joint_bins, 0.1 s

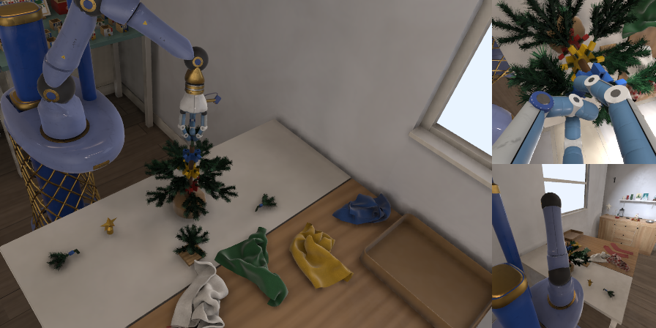R joints -48 20 0 104 -21 57 96, 410 276 299, 23 -19 -95, 77 -56 30, 11, tips 0 20 119, 10 3 148, -10 3 148. Torso joints 574. Base. Camera 1255 -392 1211, -48 55 -68, 66 74 13

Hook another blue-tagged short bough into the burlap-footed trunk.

128 128 128 128 128 128 128 12 128 128 128 128 128 128 128 128 128 128 128 128 128
